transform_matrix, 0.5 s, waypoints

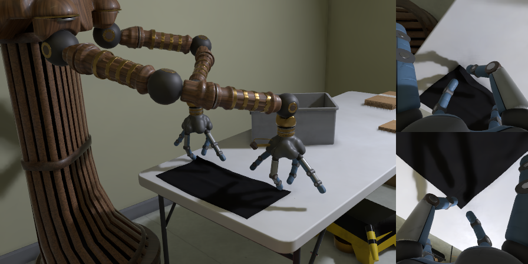R 857 -270 781, 0 0 -100, 63 77 0, 37, tips 0 -28 179, 145 0 158, 0 28 179, -146 0 157. L 514 10 780, 0 0 -100, 63 78 0, 36, tips 0 28 179, 144 0 160, 0 -28 179, -144 0 160. Camera 749 -1613 1424, -13 94 -32, 99 12 -5
right matrix: -0.774 0.633 -0.003 0.857 0.633 0.774 -0.001 -0.270 0.001 -0.003 -1.000 0.781; gripper: 0.037; thumb: 0.000 -0.028 0.179; index: 0.145 0.000 0.158; middle: 0.000 0.028 0.179; ring: -0.146 0.000 0.157
left matrix: -0.780 0.626 0.002 0.514 0.626 0.780 -0.001 0.010 -0.003 0.001 -1.000 0.780; gripper: 0.036; thumb: 0.000 0.028 0.179; index: 0.144 0.000 0.160; middle: 0.000 -0.028 0.179; ring: -0.144 0.000 0.160

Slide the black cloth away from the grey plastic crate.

right matrix: -0.774 0.633 -0.003 0.805 0.633 0.774 0.001 -0.310 0.003 -0.001 -1.000 0.816
left matrix: -0.779 0.627 0.002 0.486 0.627 0.779 0.000 -0.050 -0.001 0.001 -1.000 0.816; thumb: 0.000 0.029 0.179; index: 0.146 0.000 0.157; ring: -0.147 0.000 0.156
